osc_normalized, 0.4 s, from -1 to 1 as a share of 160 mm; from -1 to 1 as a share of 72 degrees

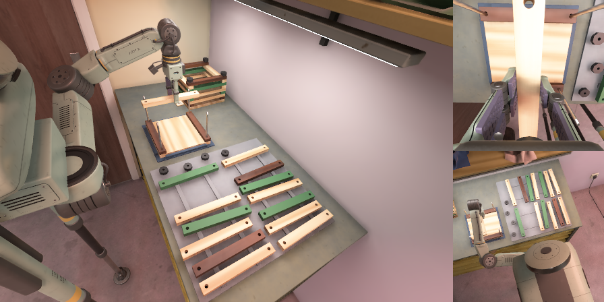R 595 321 212, 0 -1 -100, 1 -100 1, 29. Base. Camera 357 -448 674, 41 59 -69, 87 -49 10

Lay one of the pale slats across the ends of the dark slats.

[0.055, 0.485, -0.020, -0.001, 0.003, -0.008, 0.68, 0.000, 0.000, 0.000]
